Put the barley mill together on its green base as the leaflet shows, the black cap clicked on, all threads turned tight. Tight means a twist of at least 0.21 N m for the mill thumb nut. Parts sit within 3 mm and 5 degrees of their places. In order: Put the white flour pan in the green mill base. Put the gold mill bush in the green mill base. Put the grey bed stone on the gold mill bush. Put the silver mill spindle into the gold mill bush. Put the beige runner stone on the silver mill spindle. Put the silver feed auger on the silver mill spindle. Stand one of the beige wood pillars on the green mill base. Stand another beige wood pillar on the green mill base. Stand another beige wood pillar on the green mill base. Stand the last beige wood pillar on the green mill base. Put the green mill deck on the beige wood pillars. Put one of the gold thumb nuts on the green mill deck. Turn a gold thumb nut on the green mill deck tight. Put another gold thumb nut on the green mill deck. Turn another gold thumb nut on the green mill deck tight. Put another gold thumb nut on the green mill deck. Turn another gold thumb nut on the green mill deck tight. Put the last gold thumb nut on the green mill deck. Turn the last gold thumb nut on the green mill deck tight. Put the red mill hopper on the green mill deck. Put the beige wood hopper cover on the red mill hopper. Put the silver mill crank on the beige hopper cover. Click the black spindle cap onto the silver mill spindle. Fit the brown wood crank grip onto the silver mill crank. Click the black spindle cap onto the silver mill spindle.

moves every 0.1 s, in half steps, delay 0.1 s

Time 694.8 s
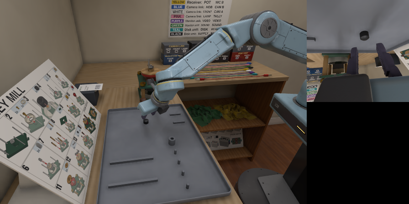C530 R496603399471588538422501437036e580522404

R500500500
hold
R500502500
R496510505
R491522509
R486534512
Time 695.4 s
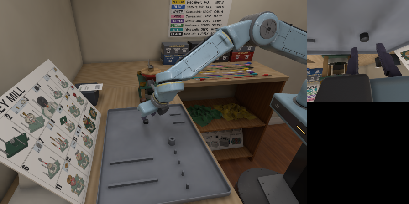C530 R496604399470588537422500437036e580524404

R483538511
R484530509
R490520506
R495510503
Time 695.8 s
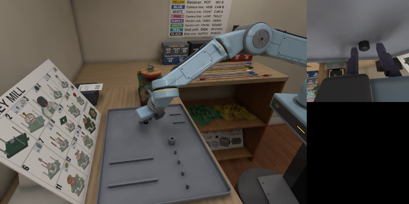C530 R493612402471588537422500438036e578531405

hold
hold
R500500500500500500484
hold
